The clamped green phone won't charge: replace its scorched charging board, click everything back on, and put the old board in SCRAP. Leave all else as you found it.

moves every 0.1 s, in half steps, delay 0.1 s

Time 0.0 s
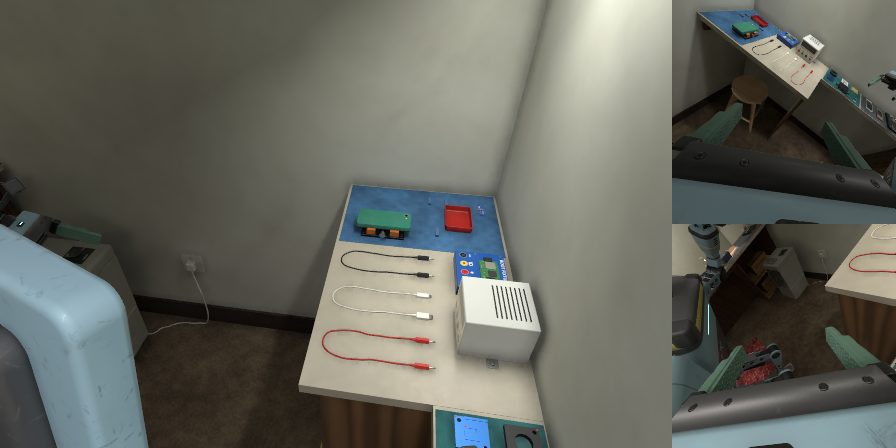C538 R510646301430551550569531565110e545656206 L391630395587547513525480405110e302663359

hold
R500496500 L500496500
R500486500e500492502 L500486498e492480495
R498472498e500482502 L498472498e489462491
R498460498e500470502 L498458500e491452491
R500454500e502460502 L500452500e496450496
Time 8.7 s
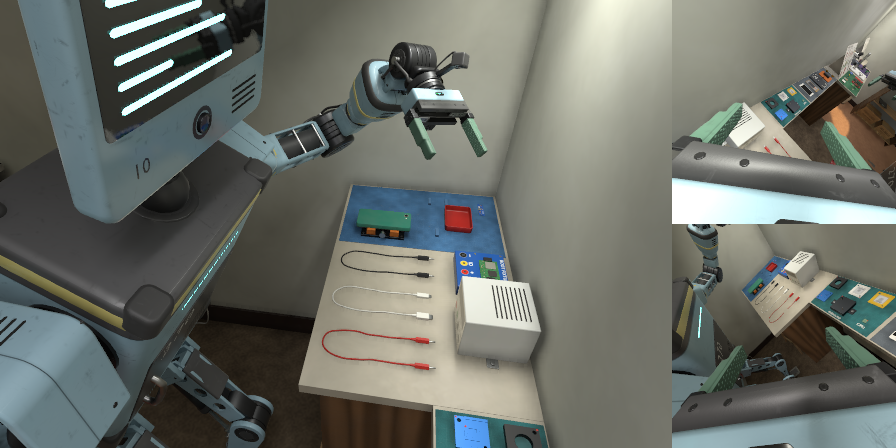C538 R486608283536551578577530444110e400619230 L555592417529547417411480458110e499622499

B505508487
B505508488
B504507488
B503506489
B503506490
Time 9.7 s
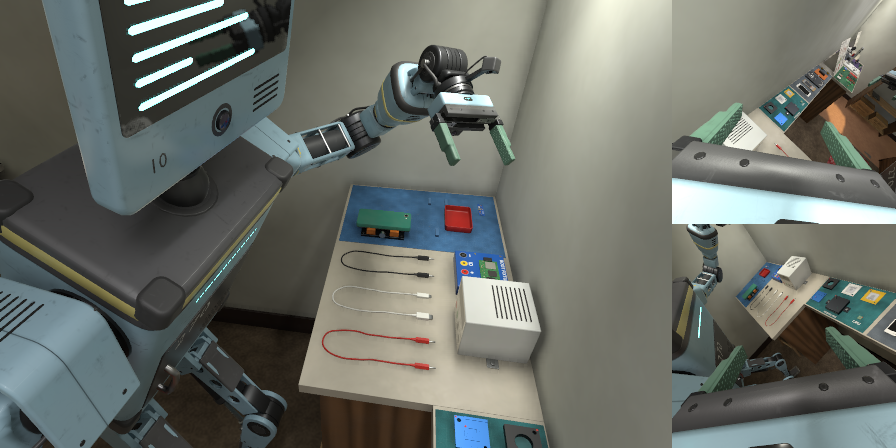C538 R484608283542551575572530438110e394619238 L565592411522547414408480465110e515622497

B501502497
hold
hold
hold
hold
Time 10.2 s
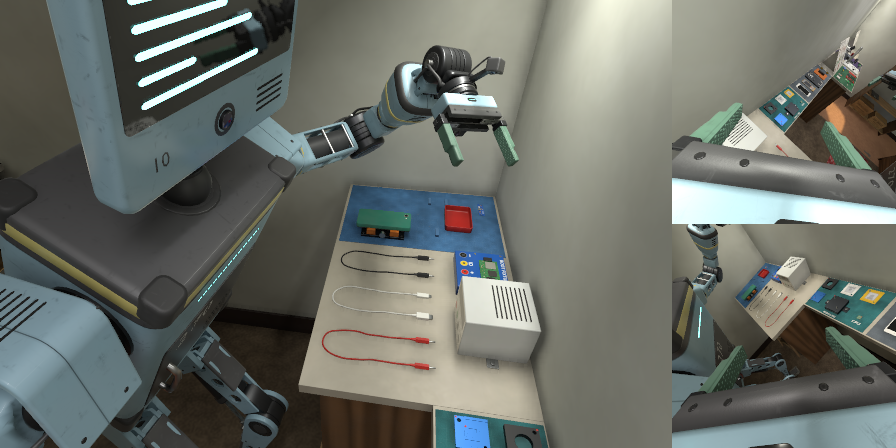C538 R484608283543551574572530437110e394619239 L566592410521547414408480466110e517622497

hold
hold
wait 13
L504512524502494500482
L507524549506486503500
L505526551506486503500
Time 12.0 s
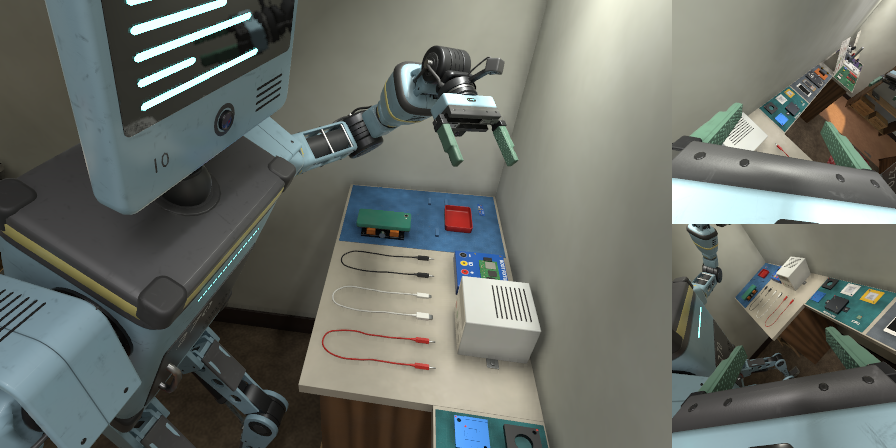C538 R484608283543551574572531437110e394619239 L566593412523547415409480464105e514621499

L504522543504490500500
L504522539504490500500
L502520536506490503500e457474530
L500520536506490503500e472506515
L497526546506488501500e492562495
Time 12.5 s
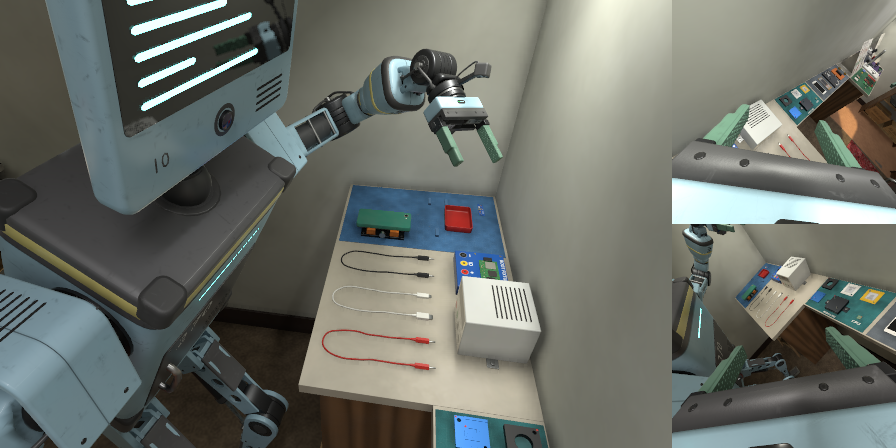C538 R484608283543551574572530437110e394619239 L567599425532552420414481453092e501615509

L496534560506486501500e500590484
L495542570508482503500e491586485
L490546579510480503500
L481552591510476503500
L474558594512474505500
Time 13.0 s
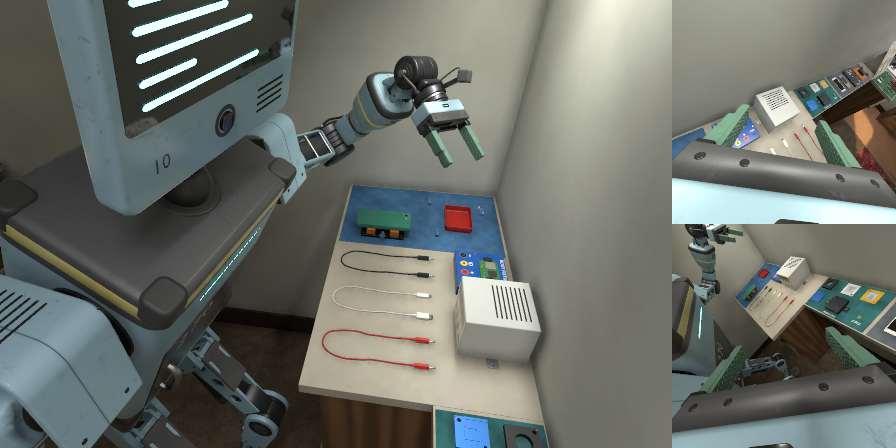C538 R484608283543551574572530437110e394619238 L566609442543557429423483439092e498635507

L471560591512476505500
L463560587512476503500e441558492
L457562584512474503500e419544502
L449562581512474505500e407536507
L444564577512474505500e401534502
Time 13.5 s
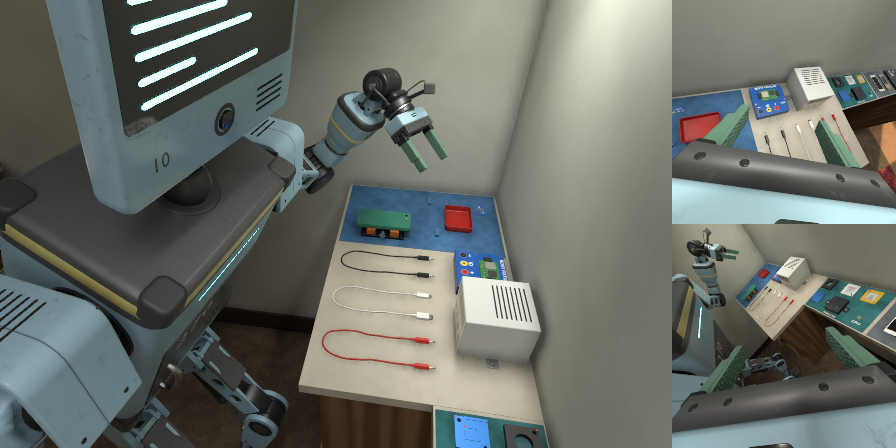C538 R484608283543551574572530437110e394619239 L556625467556564447441487421092e482653504

L438562572512472505500e392530497
L433560566512470503500e384522490
L427560561514468503500e381522480
L424556553514468505500e395526465
L430546539512472505500
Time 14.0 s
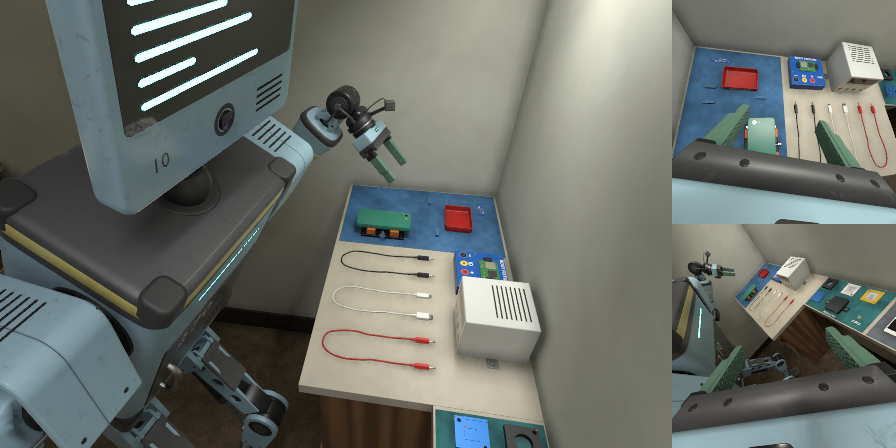C538 R484608283543551574572530437110e394619239 L538642486565571472466494406092e452661501

L445534527510476503500
L468520515506486503500
hold
hold
hold
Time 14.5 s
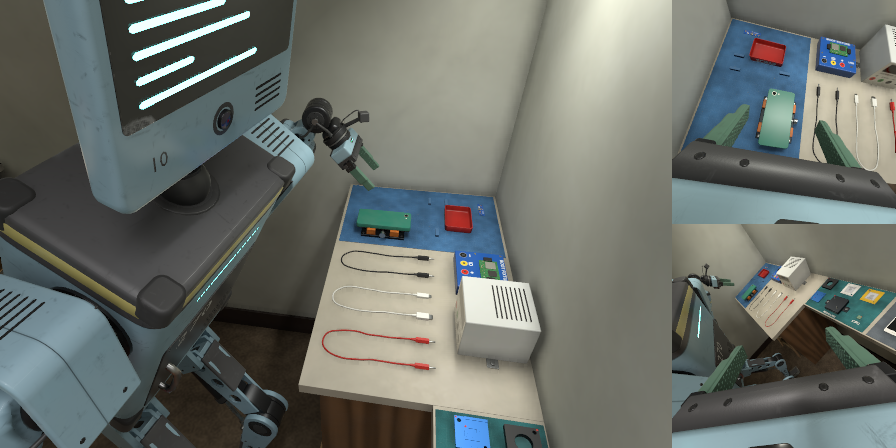C538 R484608283543551574572530437110e394619239 L525650493566574489483500401092e438665493

L508526499501500508500
L516552498503500514500
L522572496502498520500
L526582497504498524500
L526584497506498525500
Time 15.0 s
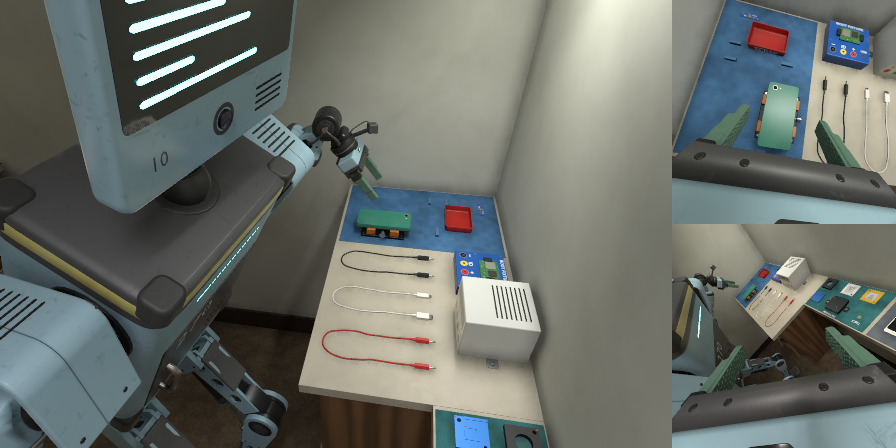C538 R484608283543551574572530437110e394619239 L529660492558581490483500401092e438665494

L524582496506498525500
L518570498504498521500
L514556499503498514500
L506540499e507510495
L502526498
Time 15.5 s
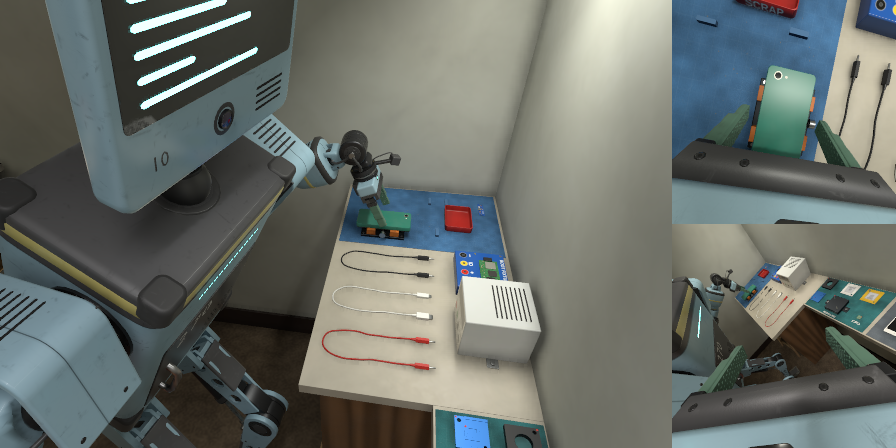C538 R484608283543551574572530437110e394619239 L535680491541591494485500401092e443663498

L500512500
L500504500
hold
hold
L500500500500500500467
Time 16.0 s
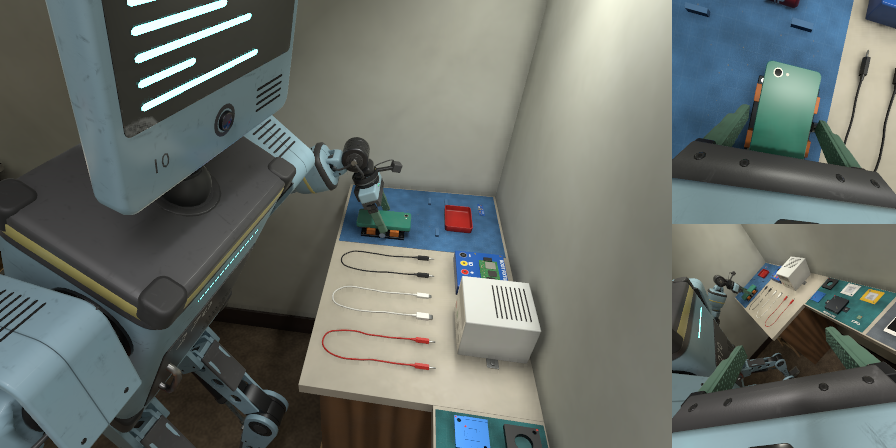C538 R484608283543551574572530437110e394619239 L535684491540591494485500401092e443664496

hold
hold
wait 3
L500498500
L500488500
L500478500
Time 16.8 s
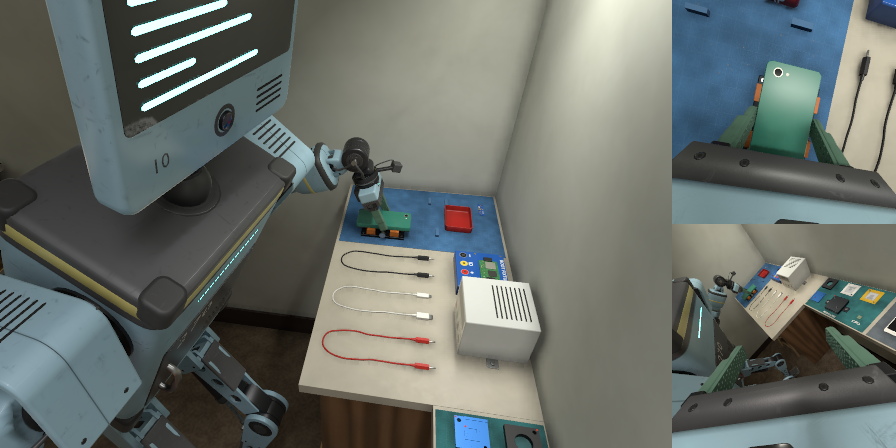C538 R484608283543551574572530437110e394619239 L535684491540591494485500401073e443664496

L500468500
L502454502
L507432515
L511444533
L528464561
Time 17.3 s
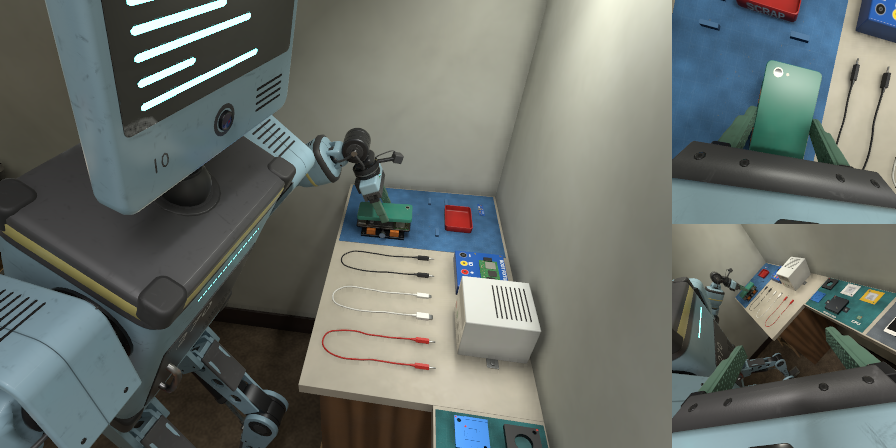C538 R484607283543551574572530437110e394619239 L536676493541591494485500401072e446662499

L538486582
L539514586
L534538580
L524560559
L514570538e501516488
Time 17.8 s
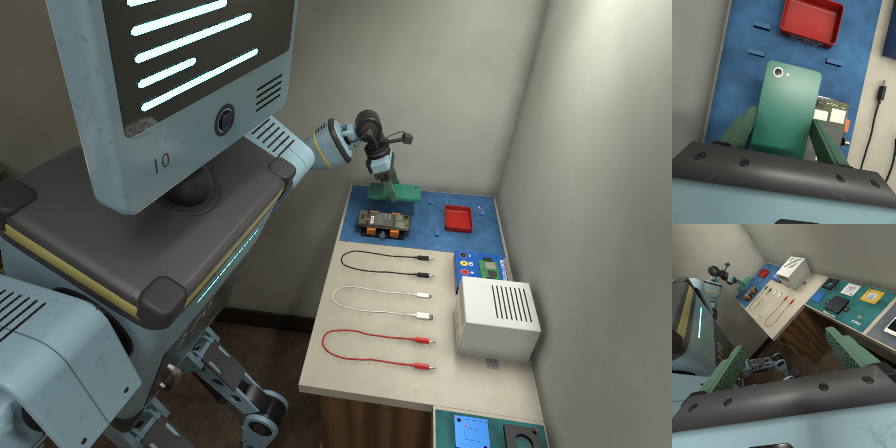C538 R484608283543551574572530437110e394619239 L544675513540591493485499401072e454656505

L506560519
L502542504
L498530500
L498524500
hold
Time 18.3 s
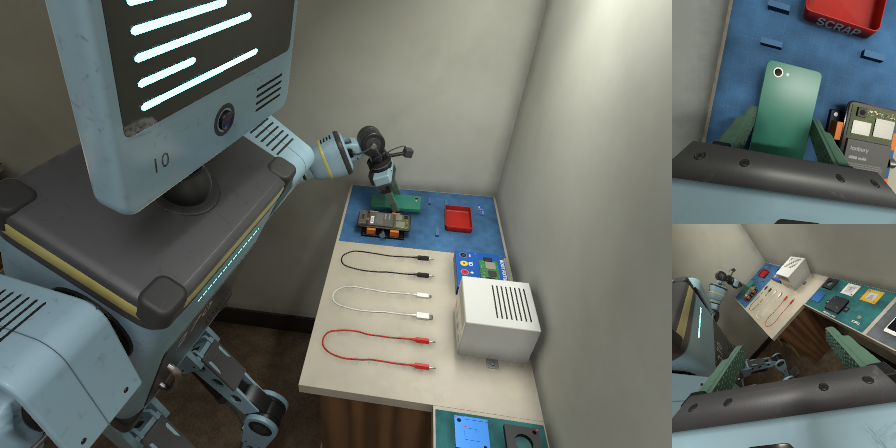C538 R484608283543551574572530437110e394619239 L547689518540591493485499401072e453659502

L500504500
hold
hold
L500500500
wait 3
L500500500500500500510
hold
hold
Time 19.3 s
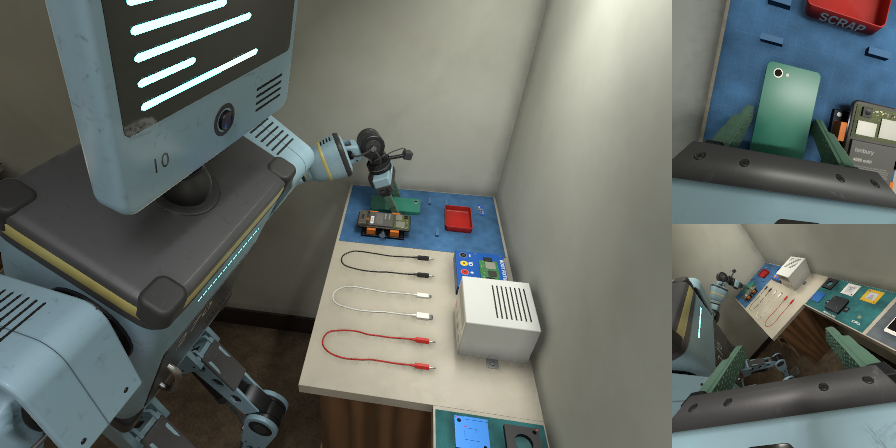C538 R484608283543551574572530437110e394619239 L546690518540591493485499401082e453660502

hold
L500494500
L500478498
L495458493
L480442482
L465438466502500502500
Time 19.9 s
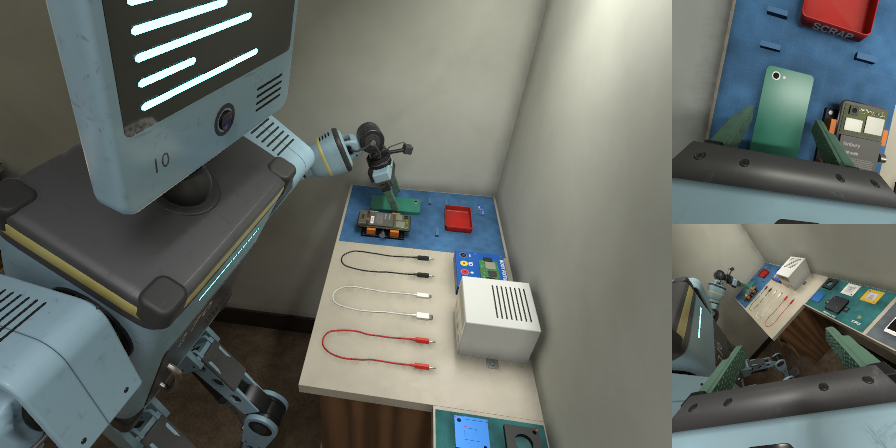C538 R484608283543551574572530437110e394619239 L545684517540591493485499401082e453658503

L449448451
L438464439500502502500
L432480435500502504500
L434494437e439494488
L439508444500500504500e437494486
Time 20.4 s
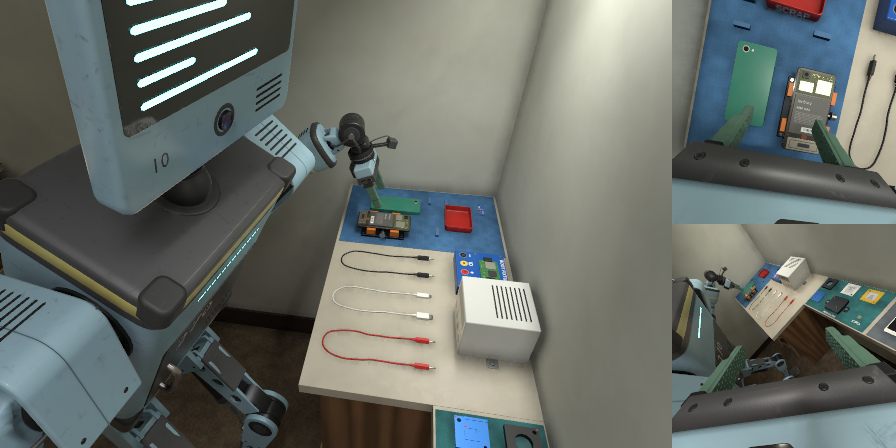C538 R484608283543551574572530437110e394619239 L530673502538592495485501401082e443658501

L450518455
L473524473
L489524489
L496514496
hold
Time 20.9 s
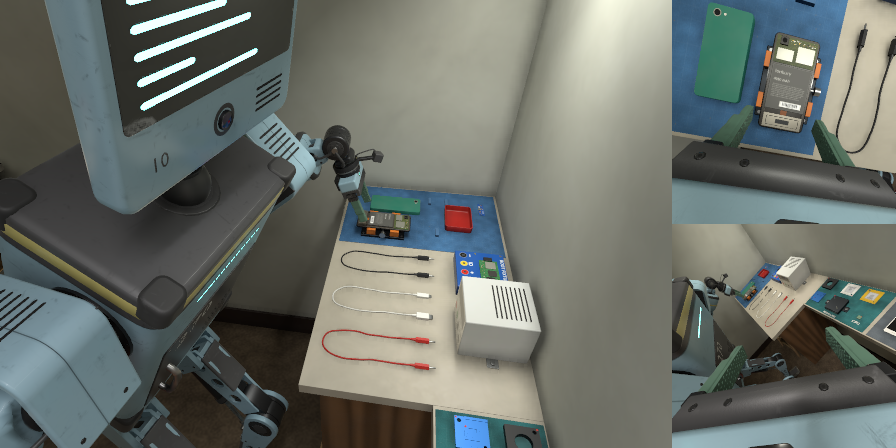C538 R484608283543551574572530437110e394619239 L521678493537593495485500401082e432659497

hold
L500510502498500500484
L500520502
L500520502
L500514502
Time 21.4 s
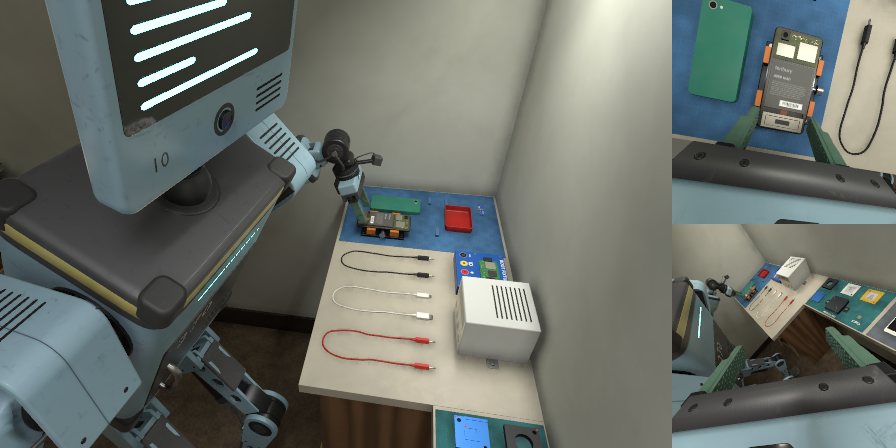C538 R484608283543551574572530437110e394619239 L521681494537593494485500401066e431660495

L500510500
L500508500
L500508500
L500510500
hold
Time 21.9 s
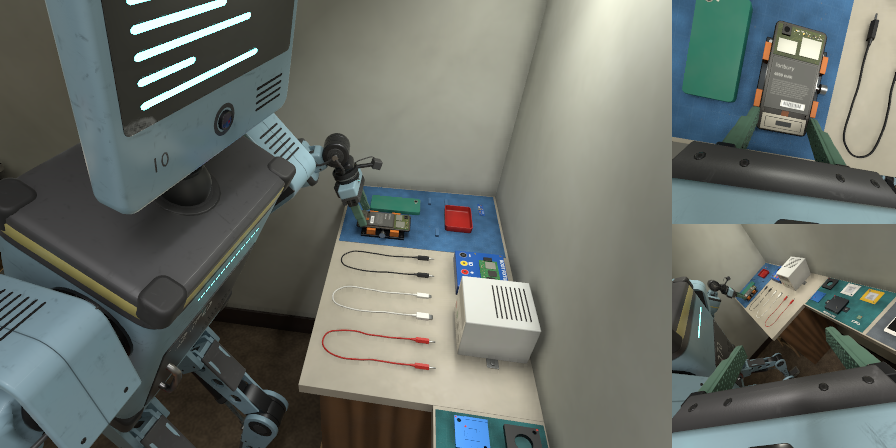C538 R484608283543551574572530437110e394619239 L521683494537593494485500401066e430661494

hold
hold
L500504500500500502480
hold
hold
hold
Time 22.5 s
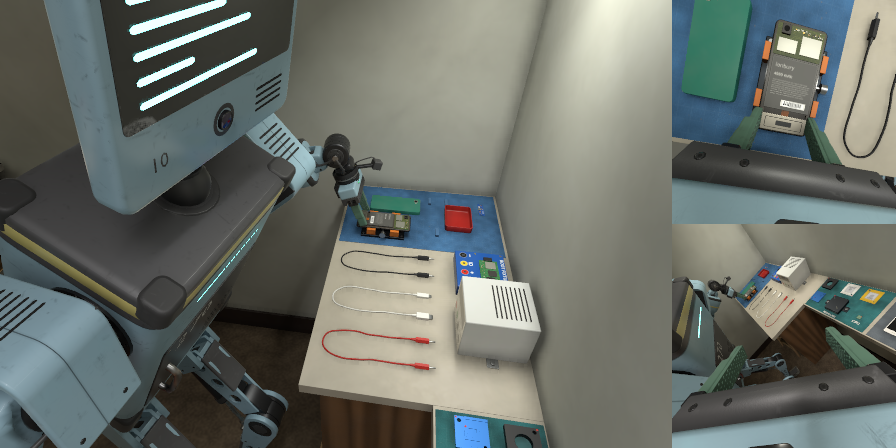C538 R484608283543551574572530437110e394619239 L521683494537593494485500401058e430660494

L500498500
L500490500
L502474502
L501464508
L501462528
L502464559
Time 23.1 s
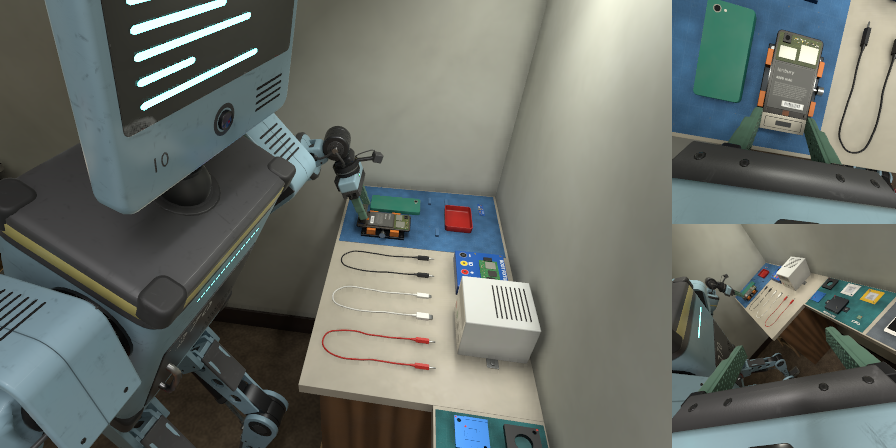C538 R484608283543551574572530437110e394619239 L521677495537593494485499401058e431659496

L504480581500500498500
L505508593
L504536583
L504558559
L503560534
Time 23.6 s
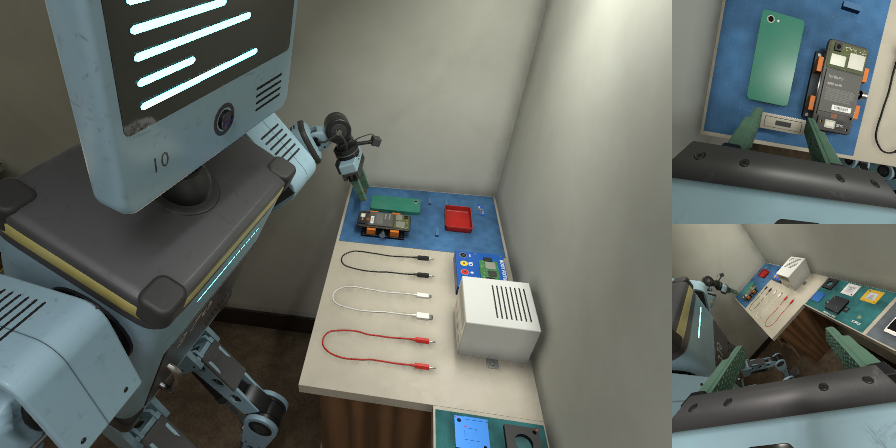C538 R484608283543551574572530437110e394619239 L522679516537593493485499401058e433655500

L501546514e497518486
L498534504
L498528500
L500518500
hold
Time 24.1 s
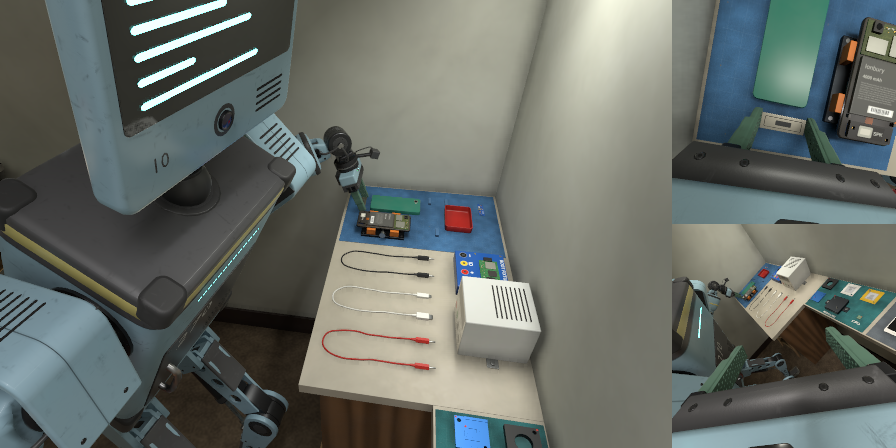C538 R484608283543551574572530437110e394619239 L522690519537593494485499401058e432659497

hold
L500500500
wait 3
L500500500500500500510
L500500500500500500505
hold
hold
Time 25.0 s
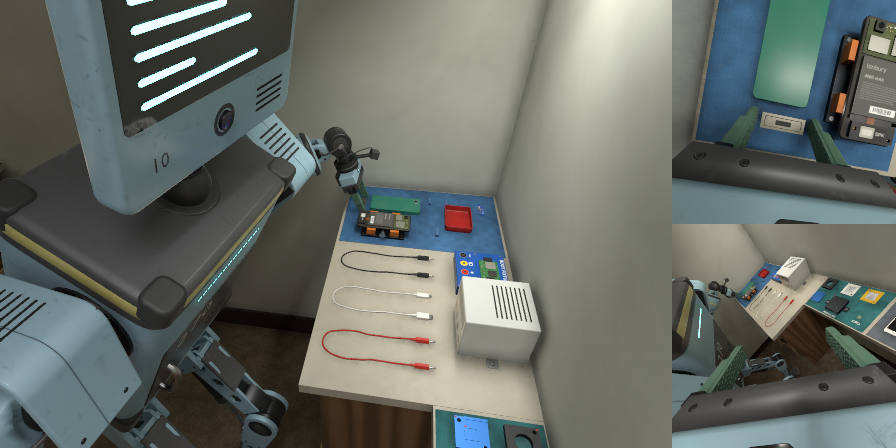C538 R484608283543551574572530437110e394619239 L522690519537593494485499401068e432659497

hold
hold
hold
hold
L500494500
L500476498
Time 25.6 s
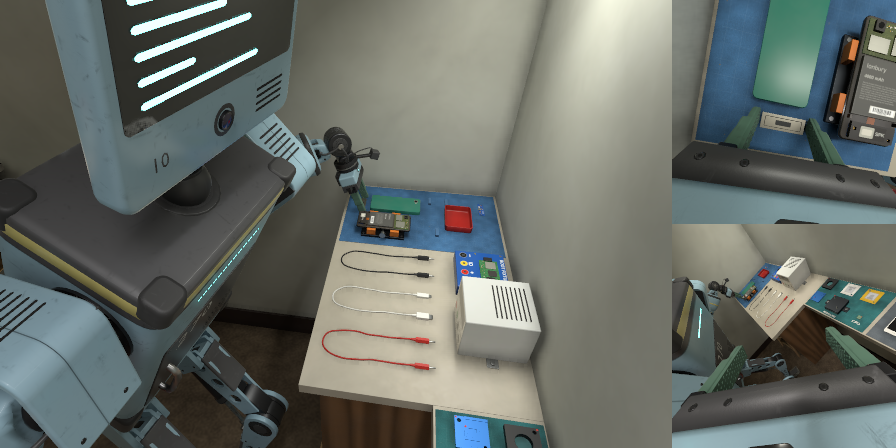C538 R484608283543551574572530437110e394619239 L522690519537593494485499401063e432659497

L501456490
L500436476
L498430458500500498500
L498442438
L498464421498500498500
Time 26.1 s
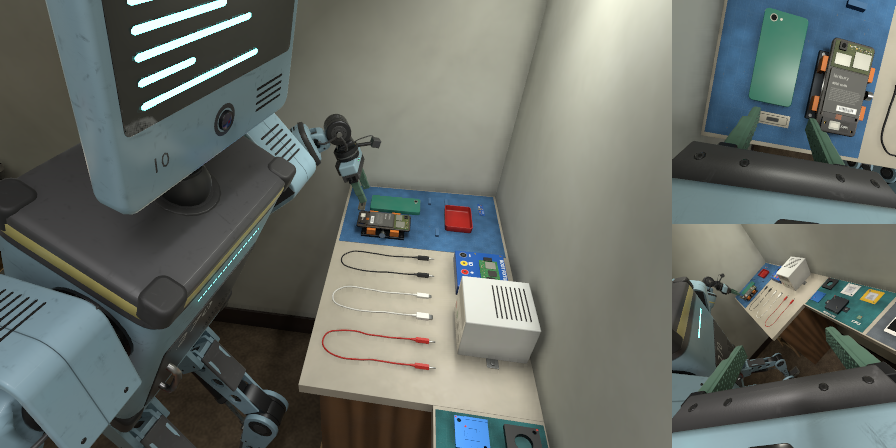C538 R484608283543551574572530437110e394619239 L522677514538592494485500401063e432656500

L497488415498500498500e495518485
L496512425500500498500
L497528449500500498500
L499534474
L499530490
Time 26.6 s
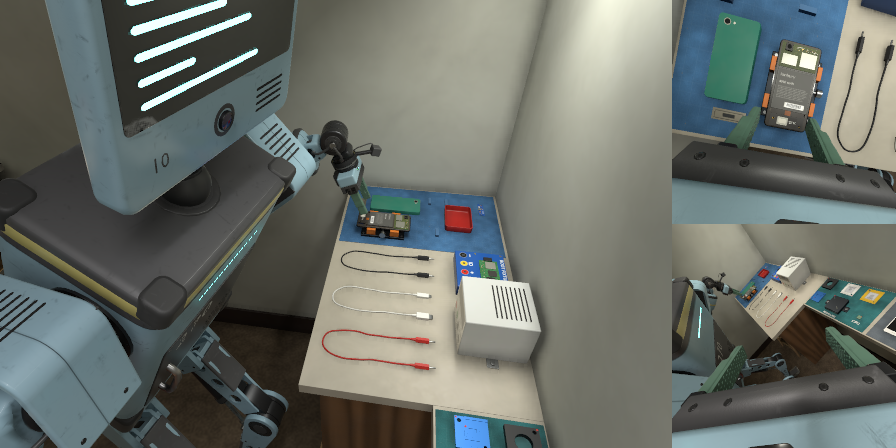C538 R484608283543551574572530437110e394619239 L521675495540591495485501401063e431659496

L500524498
L500522502
L500518500
L500510500
hold
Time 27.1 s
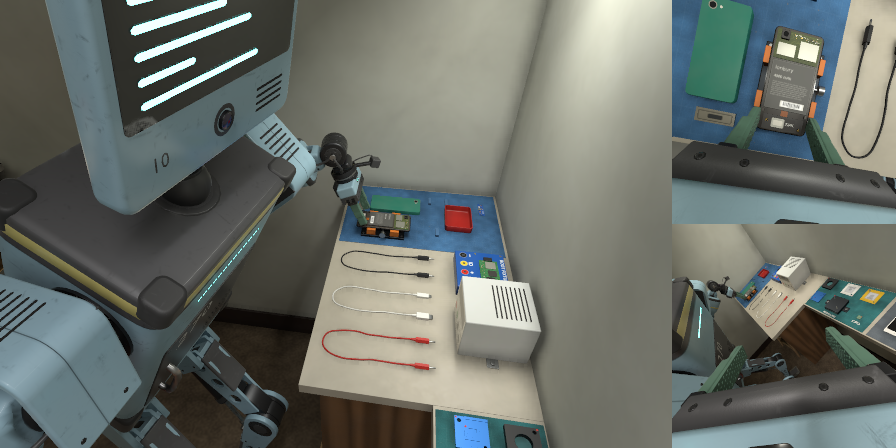C538 R484608283543551574572530437110e394619239 L521682493540591494485500401063e428661493

hold
L500500500500500500478
hold
hold
hold
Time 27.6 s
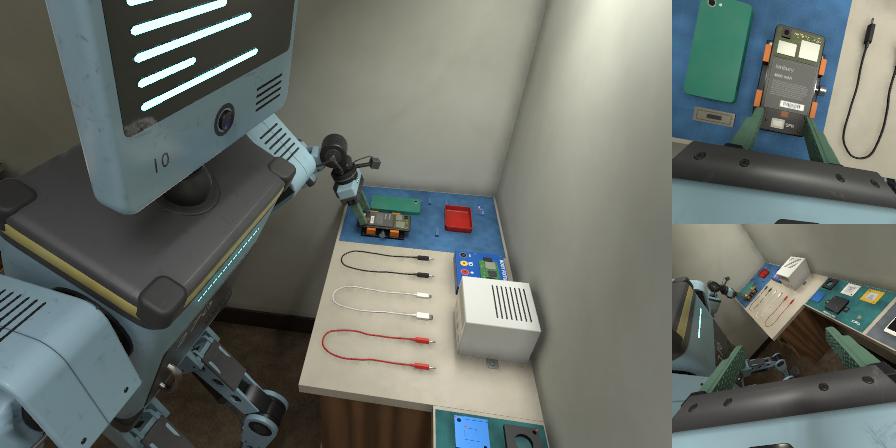C538 R484608283543551574572530437110e394619239 L521683494540591494485500401055e428661493

L500498500
L500492500
L500482500
L502468500
L508464499
L531458495
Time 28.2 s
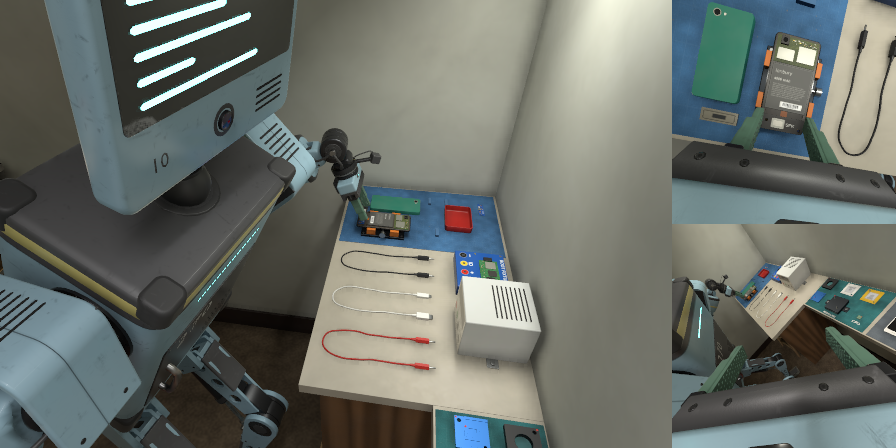C538 R484608283543551574572530437110e394619239 L522678494540591494485500401055e430660495

L557454490
L580464486
L592482485
L594500485
L594516485
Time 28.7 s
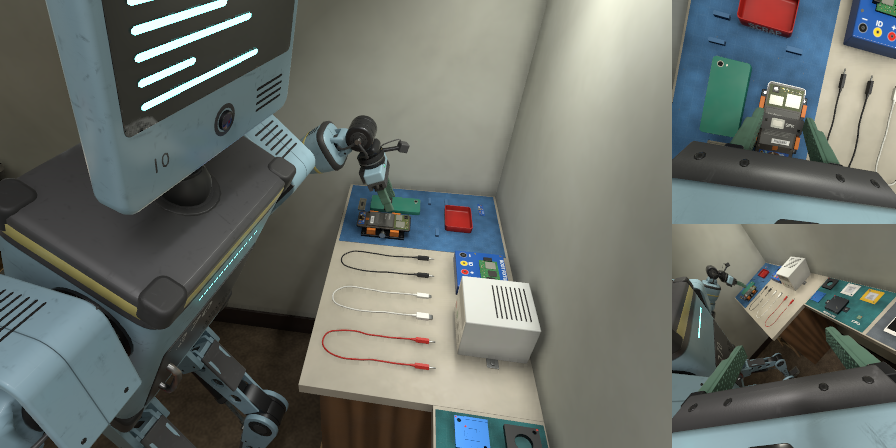C538 R484608283543551574572530437110e394619239 L541669491540592494485500401055e449655505

L586536487e569486509
L575552490e556494502
L555560492e535502496
L533562495
L512552499
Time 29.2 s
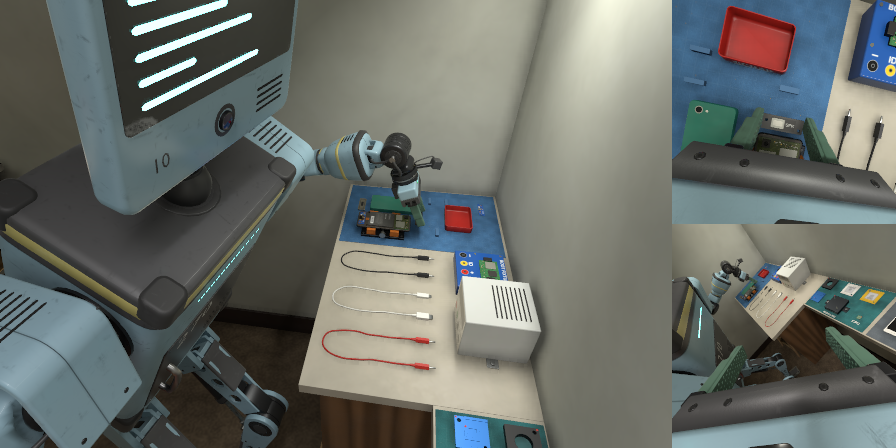C538 R484607283543551574572530437110e394619239 L561681488540592494485500401055e467651508

L502538500
L498526500
L498522500
L500516500
hold
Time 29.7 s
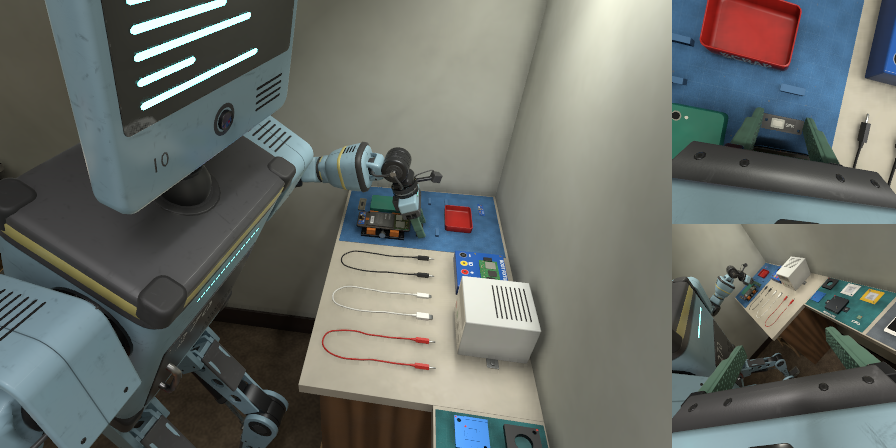C538 R484608283543551574572530437110e394619239 L562690488540591494485500401055e466653507

hold
L502502500
hold
hold
hold
L500500500
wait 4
L500500500500500500510
L500500500500500500509
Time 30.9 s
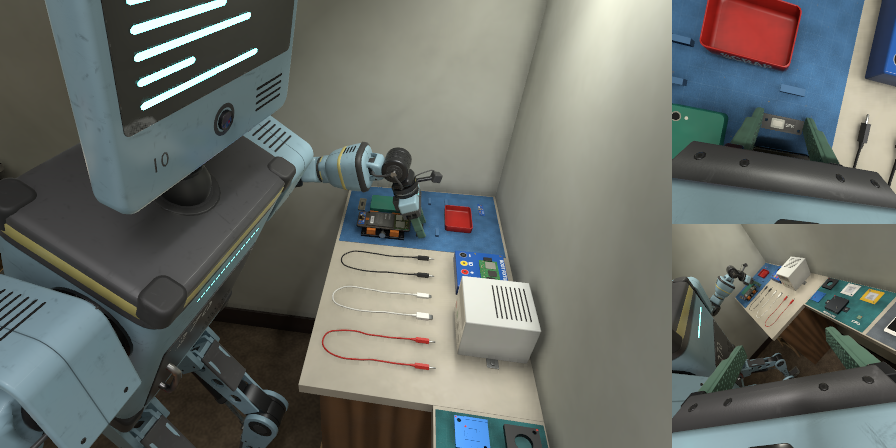C538 R484608283543551574572530437110e394619239 L562690488540591494485500401057e466653507

hold
hold
L500492500
L498474500
L490452501
L476432504
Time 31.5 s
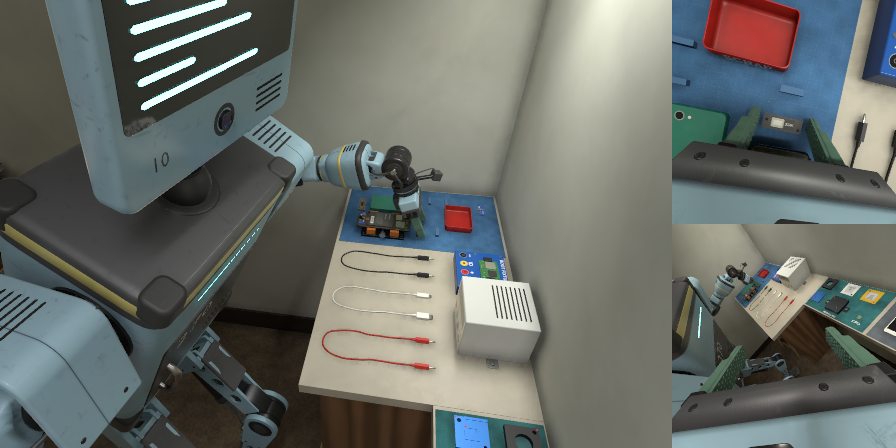C538 R484608283543551574572530437110e394619239 L562687488540591494485500401064e466653507

L457426506
L437434508
L423450510500500498500
L412466513
L408480515
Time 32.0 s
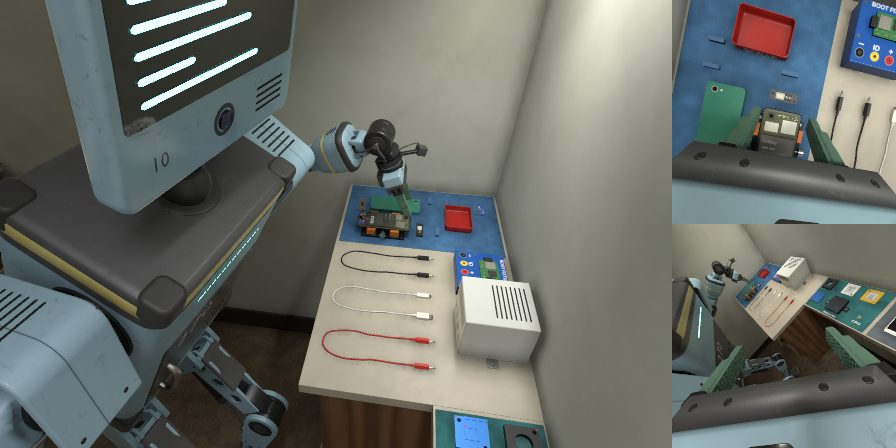C538 R484608283543551574572530437110e394619239 L548670490541591494485500401064e457652508

L406494516498500498500
L410510515
L424524512
L447534509500502500500
L476536504
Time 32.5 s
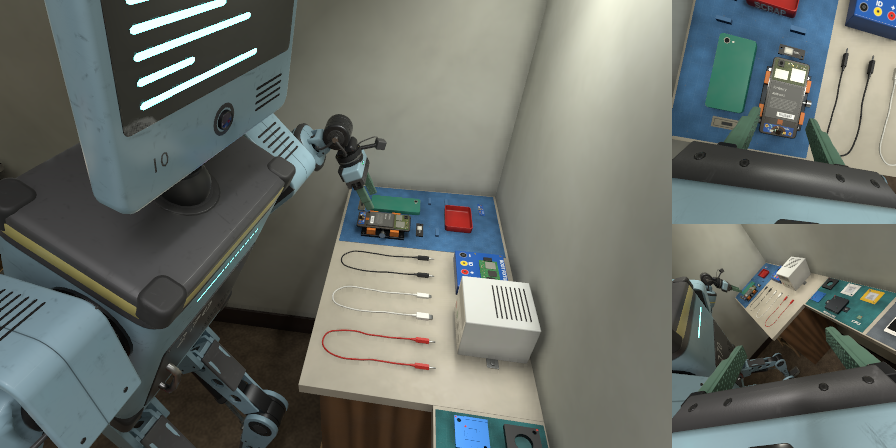C538 R484608283543551574572530437110e394619239 L523669493543590494485500401064e434658498

L492530501
hold
L500504500
hold
hold
L500506502500498500460
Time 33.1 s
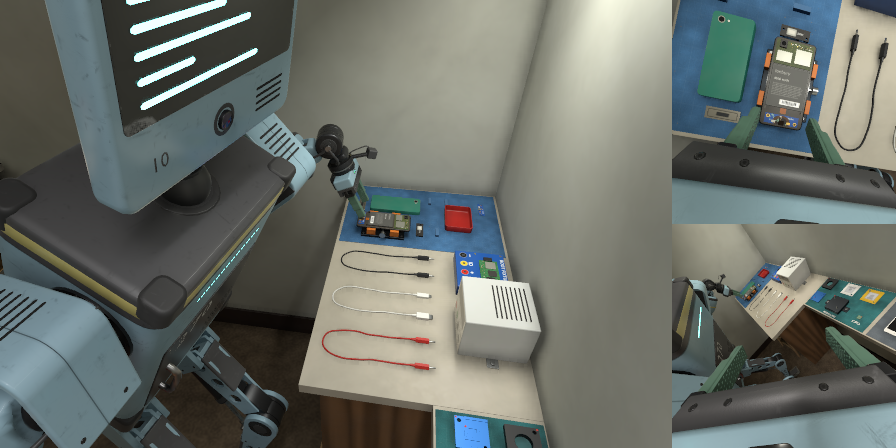C538 R484608283543551574572530437110e394619239 L520675494543590493484500401064e428660494

L500512502500498500460
L500514500500498500460
L502514500500498500468
L502512500
L500512500
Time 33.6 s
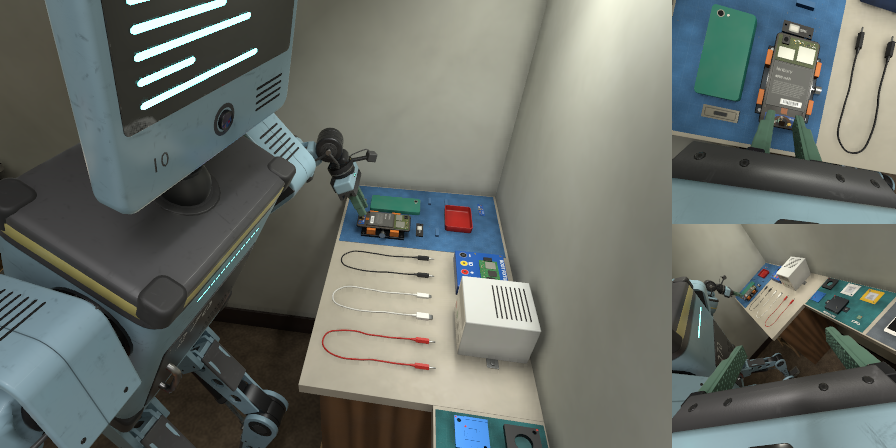C538 R484608283543551574572530437110e394619239 L520678494543590494486500401018e427661492

L500512500
L500510500e499508492
L500508500
L500510500
L500510500
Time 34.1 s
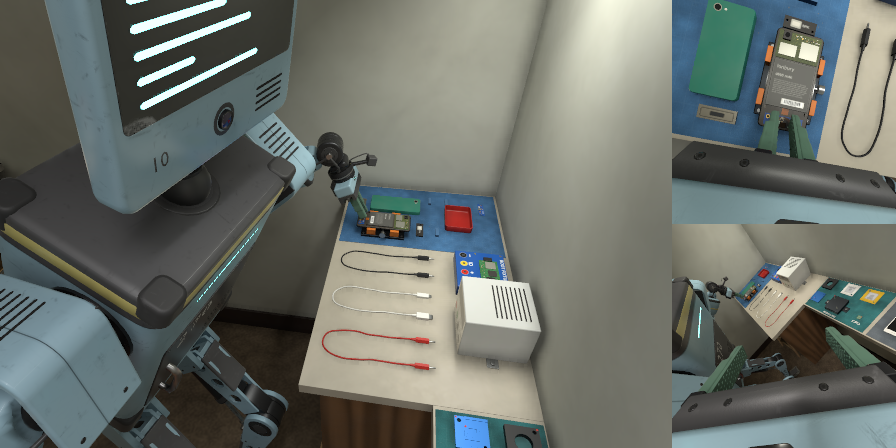C538 R484608283543551574572530437110e394619239 L520681494543590494486500401015e427663491

L500508500
hold
L500506500
hold
hold
L500504500498500500485
